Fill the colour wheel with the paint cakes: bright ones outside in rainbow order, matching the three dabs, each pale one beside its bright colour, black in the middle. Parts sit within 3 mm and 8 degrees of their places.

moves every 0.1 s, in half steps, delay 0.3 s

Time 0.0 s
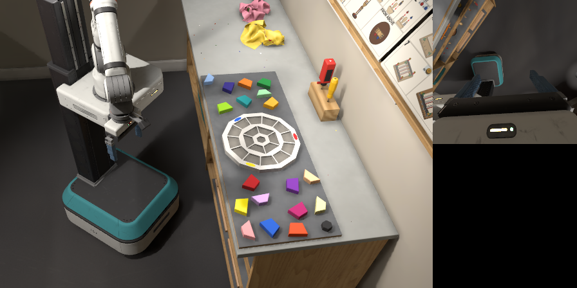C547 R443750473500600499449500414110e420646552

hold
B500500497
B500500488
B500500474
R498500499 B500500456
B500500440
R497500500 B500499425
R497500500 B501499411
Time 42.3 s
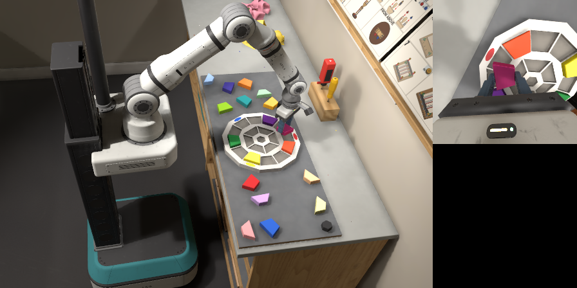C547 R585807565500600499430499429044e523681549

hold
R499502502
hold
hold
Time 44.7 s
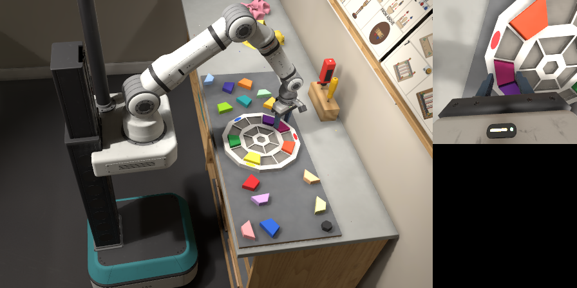C547 R583811573500600500424500435050e524683554

R441498629500480500500
R440500630500480500500
R440500630500480500500
R440502628502480501500
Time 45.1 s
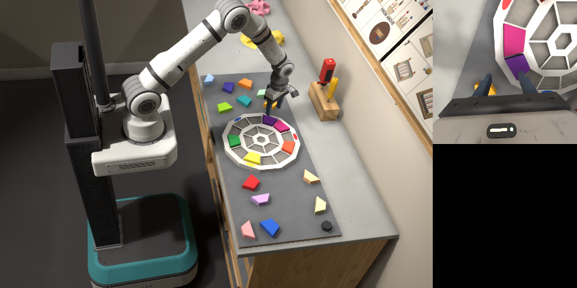C547 R573809594500600499432500427059e517682567

R441500626502480501500
R445504622502480501500
R450506613500482500500
R459512587500486500500
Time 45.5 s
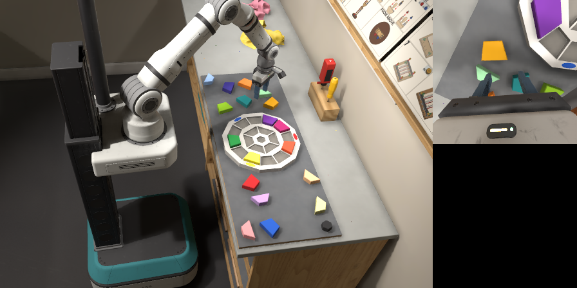C547 R561810621500600499443500418059e510686581

R473514559502492501500
R485516529502496501500
R495512515
hold
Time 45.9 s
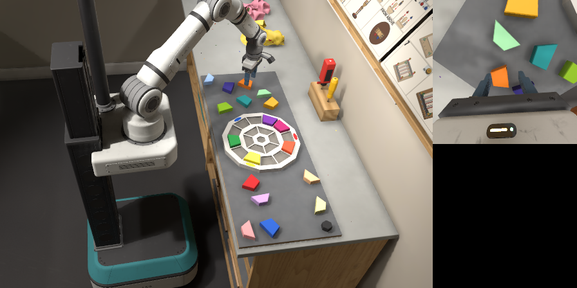C547 R552811641500600499453499412059e505692591

hold
hold
hold
hold
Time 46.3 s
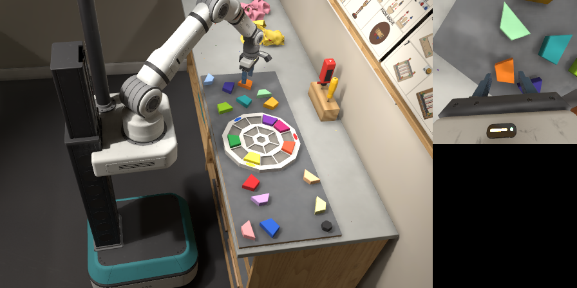C547 R551813644500600499454499411059e505693592

R500514500
R499528502
R499532502
R499522502501498498460
R498512499501498498460
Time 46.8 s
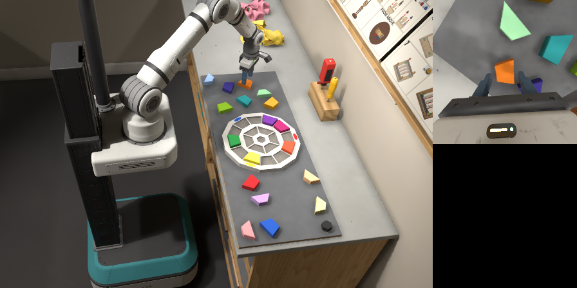C547 R551816644500600499454499411059e506695593

R498506499500500500460
R500502500500500500460
R500500500500500500460
R500500500500500500490
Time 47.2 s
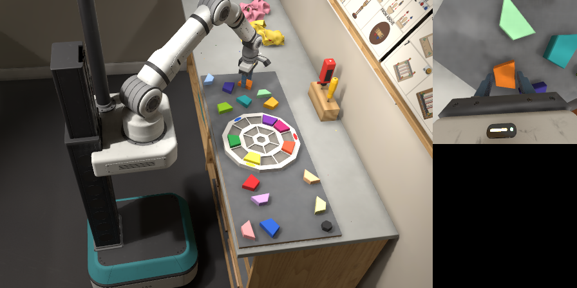C547 R551819644500600500454500411045e506697594

R500500500500500500490
R500500500500500500490
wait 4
R500482500
R503462497
R507446480500494500500
R511444454500488500500
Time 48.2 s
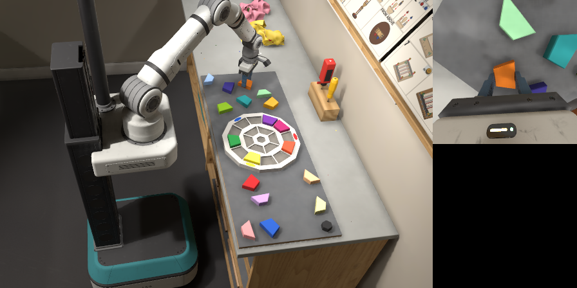C547 R551819644500600500454500411044e506696593

R520456422500478500500
R525472398500470500500
R531488379499464502500
R535494371499462502500
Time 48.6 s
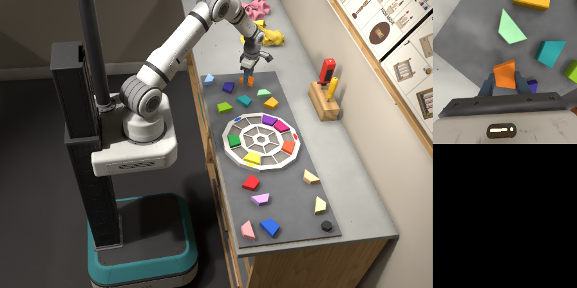C547 R552809639500600500459500409044e505687586

R535498369500460500500
R535498369500460500500
R533498370498460499500
R535498371497460500500
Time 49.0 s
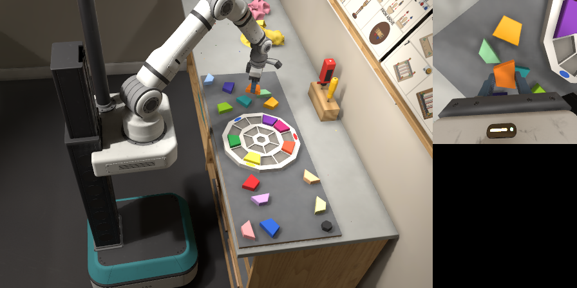C547 R559807614500600500483500401044e510679573

R535500369499462502500
R536498370500462500500
R535498369500460500500
R533498370498460499500
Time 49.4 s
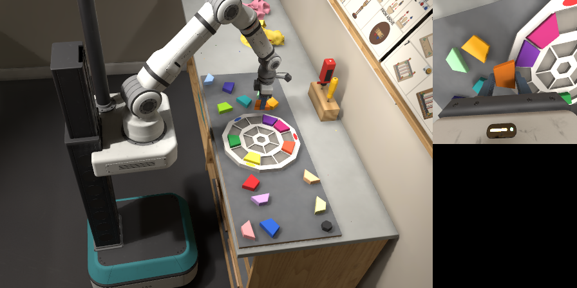C547 R565807591500600500508500400044e513676563

R536498370498460499500
R536498373498462499500
R534500379500464500500
R530504389499466502500
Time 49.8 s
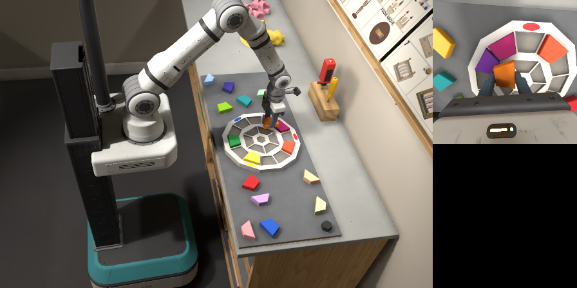C547 R573807561500600500538500407044e519674544

R524508412499474502500
R516510439498482499500
R508510470498490499500
R503508487
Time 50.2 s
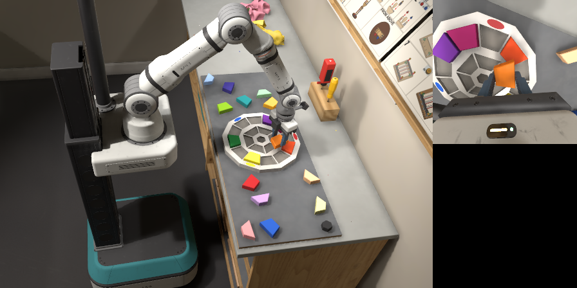C547 R578807540500600500557500418044e522675534

hold
hold
hold
R500508500503498497500
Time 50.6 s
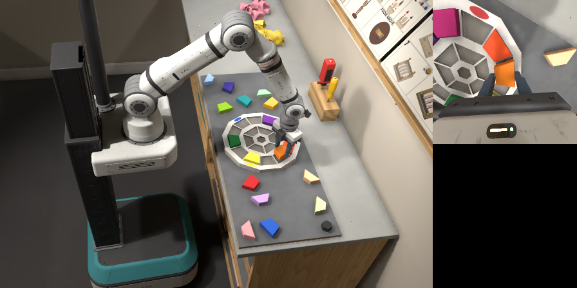C547 R581809531500600499564499423044e524677529

R498516499505498494500
R498522499
R498522499503500497510
R500518500500500500506
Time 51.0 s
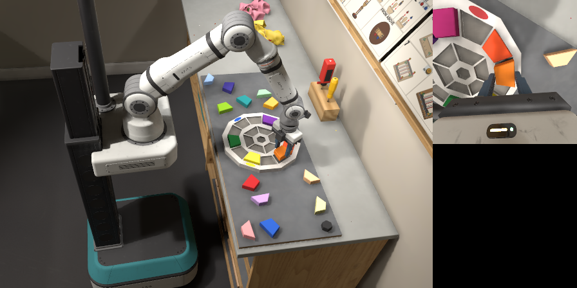C547 R581811531502600501565499424044e524677529

R500512500
R500504500500500500500
hold
hold
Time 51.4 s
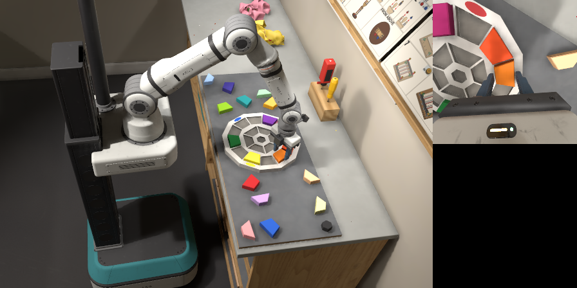C547 R581815531503600502565499424050e526679528

hold
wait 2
R500484500
R500468497
R507468482
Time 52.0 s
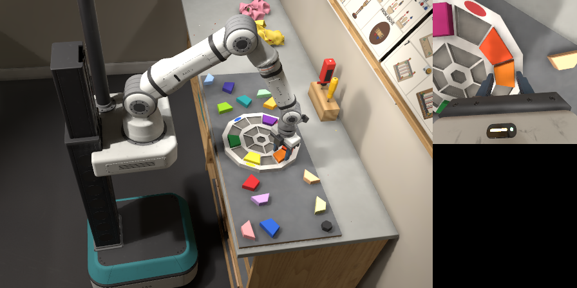C547 R581815531503600502565500424050e526680528

R517480462500502500497
R531492431
R540496408499504502500
R546498392499504502500
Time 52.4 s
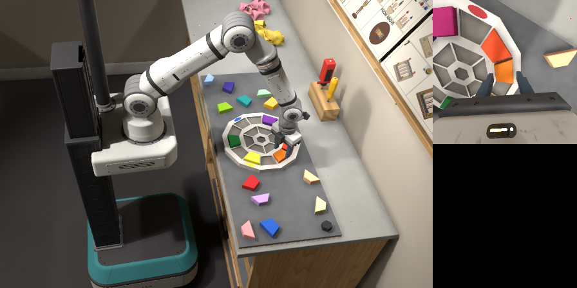C547 R581810529503600502565499424050e524677526

R552500386499504502500
R553500384499504502500
R551500383499504502500
R551498383497504500500
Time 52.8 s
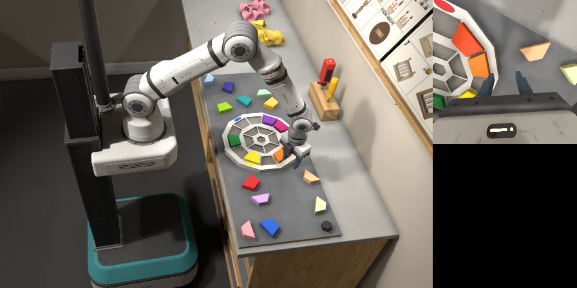C547 R588809513502600501563500423047e526680518

R551500383497504500500
R553500384498504499500
R552500386500504500500
R550502390499504502500
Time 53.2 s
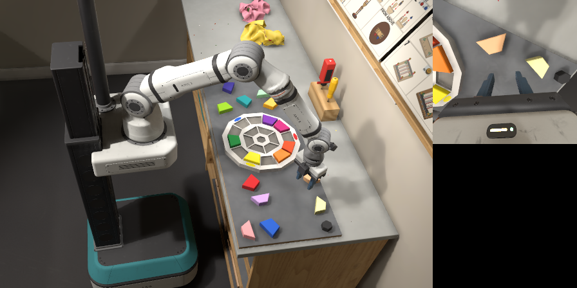C547 R599809489501600501561500421047e530689506

R544506400497504500500
R534514424
R523516446498502499500
R514516472
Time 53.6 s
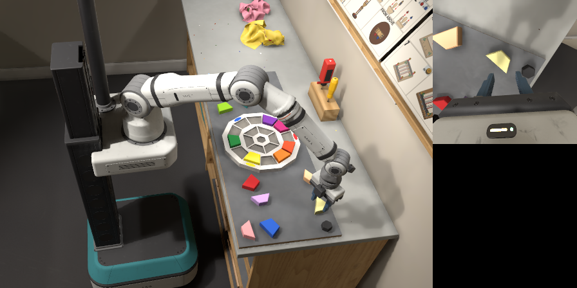C547 R610809463500600500559500419047e535706491

R506514487
hold
hold
hold
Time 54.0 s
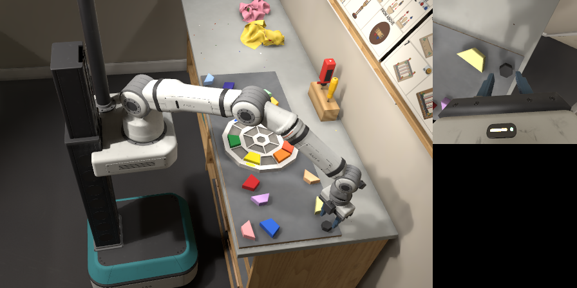C547 R614812454500600500558500418047e537715488

R500514500500502500500
R500528500
R499532502
R502522501500500500460
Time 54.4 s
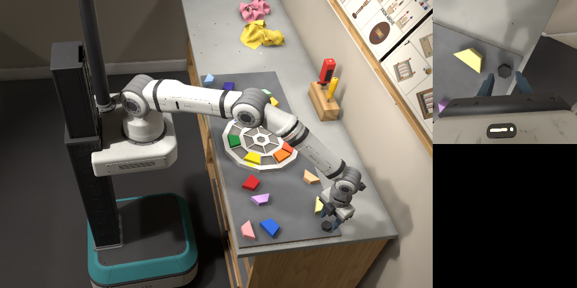C547 R614813453500600499558499418047e537716487

R500512500500500500460
R500506500500500500460
R500502500500500500460
hold
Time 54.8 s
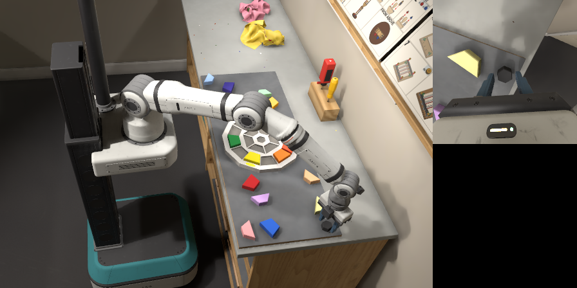C547 R614818454500600500557500418046e538719487

hold
hold
hold
R498482499
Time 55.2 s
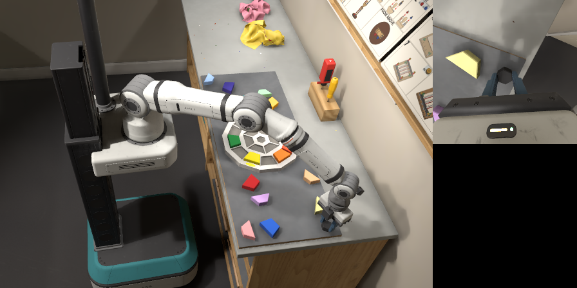C547 R614819454500600500557500418032e538719487

R497462503
R490444518
R479440540
R465452568500498500500
R451470590
R444488607500496500500
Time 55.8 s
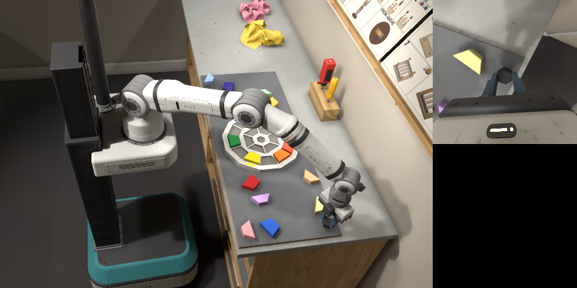C547 R613812456500600500557499418032e535709490

R440496612
R437498615500496503500
R437498615
R440498615502496501500
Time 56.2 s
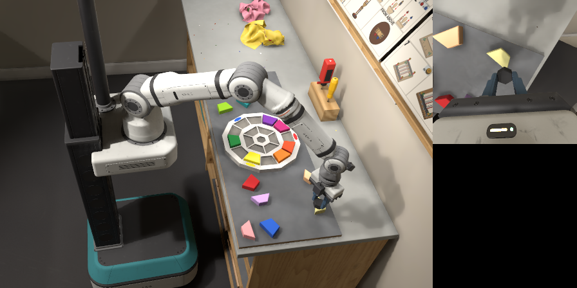C547 R604806474501600499558499419032e531692500

R439500613
R439500613502496501500
R439500613
R440500615500496500500
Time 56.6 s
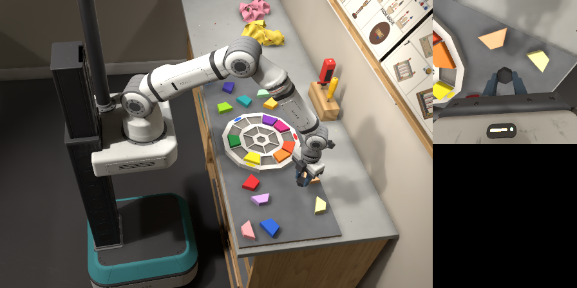C547 R592806497500600499560499420032e526681512

R440500615500496500500
R440498615
R440500612502498501500
R442502606502496501500
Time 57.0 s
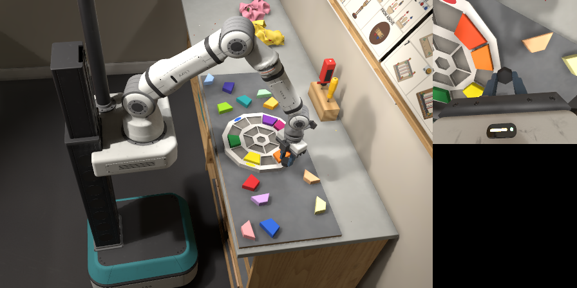C547 R579807521501600499562499422032e521674525

R449504596
R461508575
R474512551
R485512527500498500500
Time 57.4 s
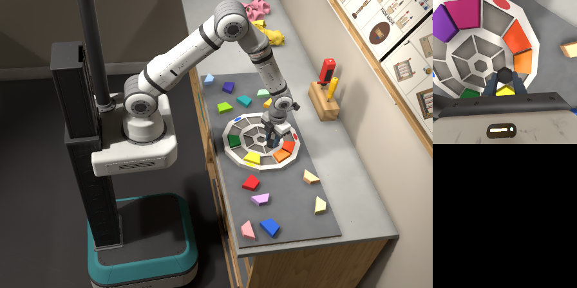C547 R568807543500600499564499423032e516670538

R492508512
R497504503
hold
hold
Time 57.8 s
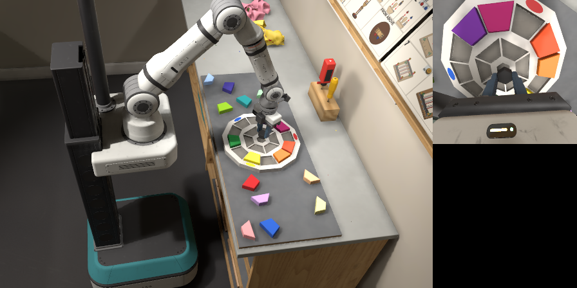C547 R563809553500600499565499424032e516671542

hold
R500514500
R500528500
R500534500
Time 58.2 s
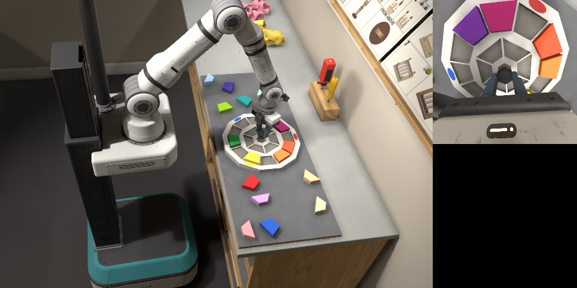C547 R563809553500600499565499424032e516671542

R500528500501500498510
R500518500501500498507
R500510500
hold
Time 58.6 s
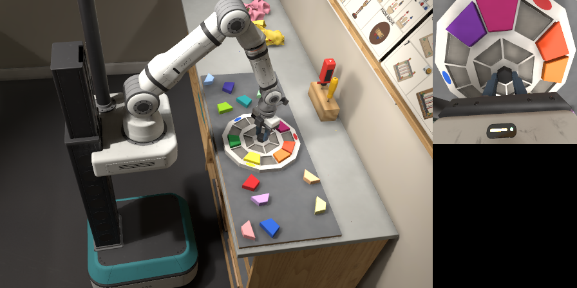C547 R563815553500600499565499424032e519674543

hold
hold
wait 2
R500484500
R498468496
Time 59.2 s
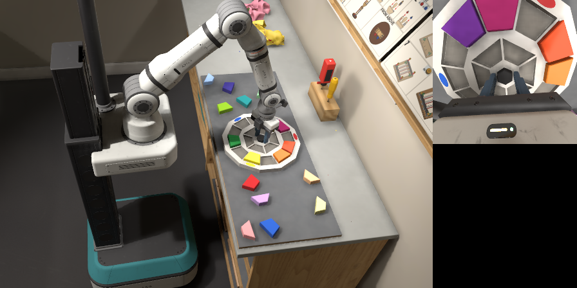C547 R563817553501600500565499424039e520675543

R496464480500498500500
R491472458500494500520
R485482429499490502500
R479488405500486500500
R475494388500484500500
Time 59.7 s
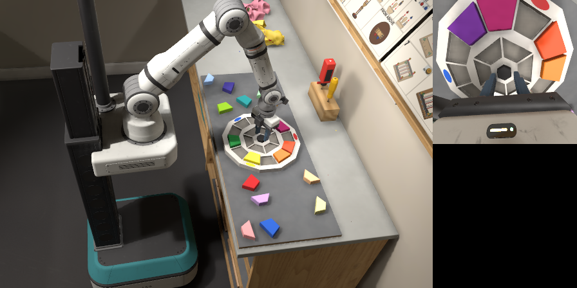C547 R562811551501600500565499424039e517671540

R475498383500482500500
R473500381499482502500
R473500381499482502500
R475502386500482500500
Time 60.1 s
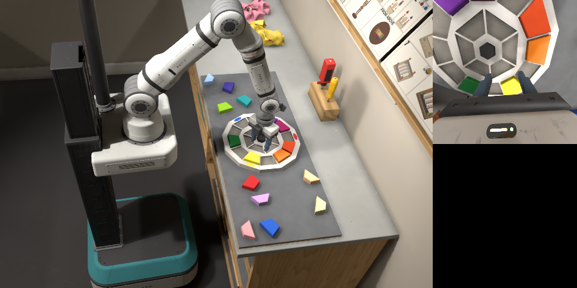C547 R558809531501600500573499431059e515668527

R477506395500484500500
R483512419500488500500
R489516445497492500500
R494518471
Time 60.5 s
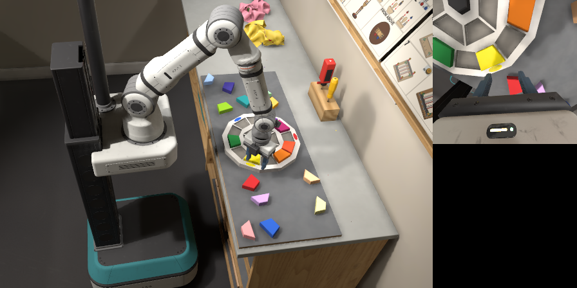C547 R553810508500600500581500441059e513667513

R498514487
R501508496500498500500
R501502498
hold
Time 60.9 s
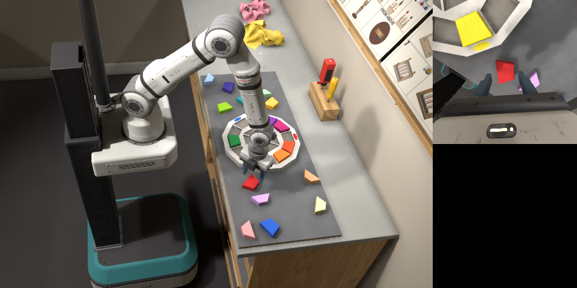C547 R550813497500600499583500445059e514669508

hold
R497514500
R497530500
R498532499500502500500
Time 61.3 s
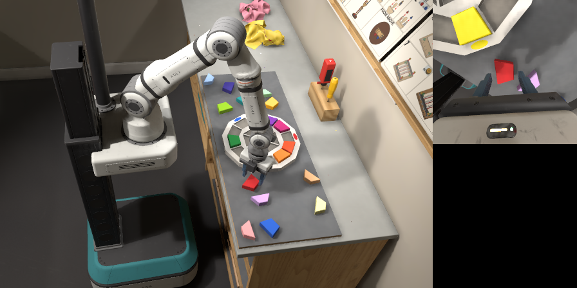C547 R551813497500600500584500446059e514669507

R501524498500502500460
R500512500500500500460
R500506500500500500460
R502500501500500500460
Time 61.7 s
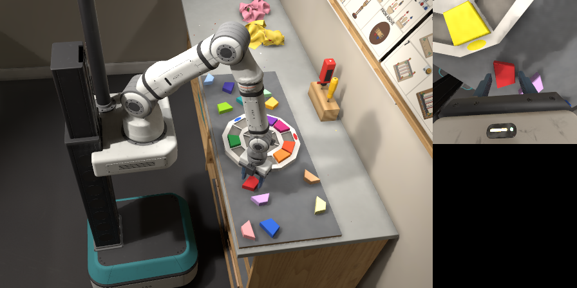C547 R550819497500600500583500445059e518673506

R500500500500500500460
R500500500500500500490
R500500500500500500490
R500500500500500500490
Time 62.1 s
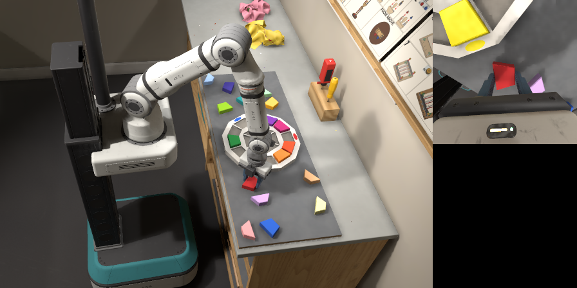C547 R550820497500600500584500445044e519674506

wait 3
R500482500
R500462503500502500500
R508444515500516500500
R518440531500534500500
R536452553500560500500
R547470570500580500500
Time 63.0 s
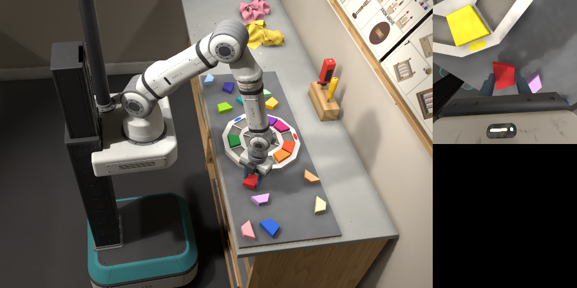C547 R551813498500600500581500442044e514669508

R557488584500596500500
R559496591500602500500
R560500592500604500500
R559500591501604498500
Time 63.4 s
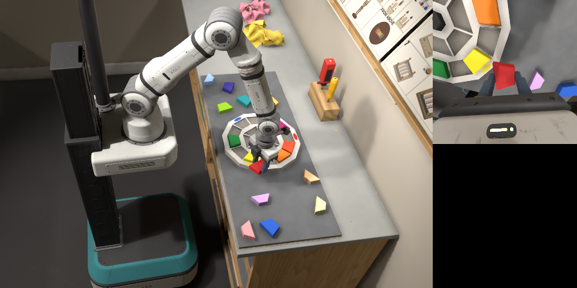C547 R558806509500600499550499414044e512666515

R559500591501604498500
R560500592500604497500
R560500592500606500500
R560502589501604498500
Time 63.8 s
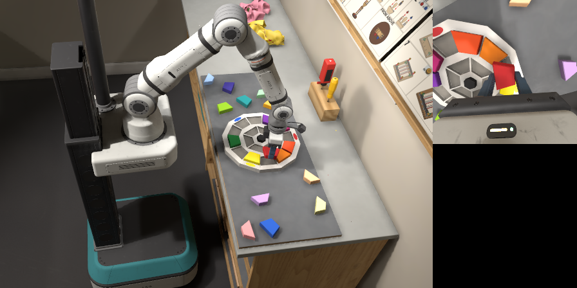C547 R572806530500600499472499404044e518671528

R557502584501598498500
R551504579500590497500
R540508561500570500500
R527510542501548498500
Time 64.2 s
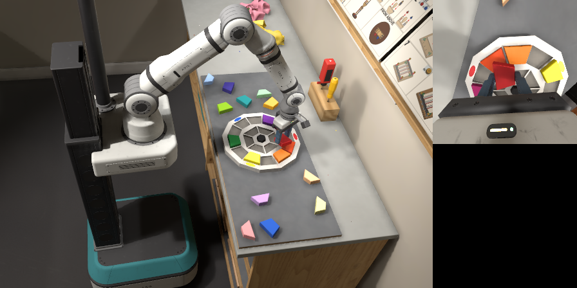C547 R583807546500600499421499439044e522676536

R514510520501526498500
R506508511501512498500
R502504501500504500500
hold
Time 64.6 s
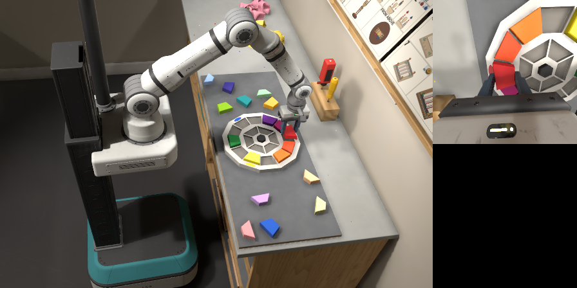C547 R590808557500600500402500480044e527683544

hold
hold
hold
R499514502
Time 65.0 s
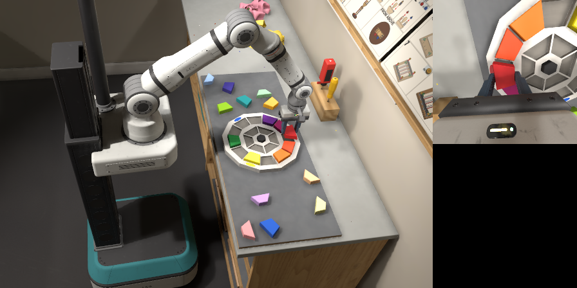C547 R590809558500600500402500482044e527684544

R497526503500502500500
R499532502
R500528500500500500510
R500520500500500500506
R500512500
